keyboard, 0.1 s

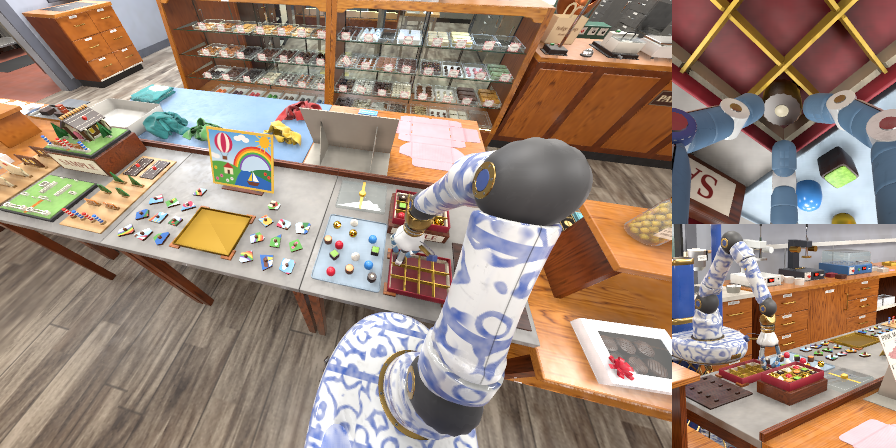R 224 676 381, 0 100 0, -100 0 -3, 31, tips 0 -23 147, 20 12 147, -21 12 146. Base. Camera 714, 0 80 61, 100 0 0

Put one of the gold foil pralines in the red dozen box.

> a11 r7 w8 z8
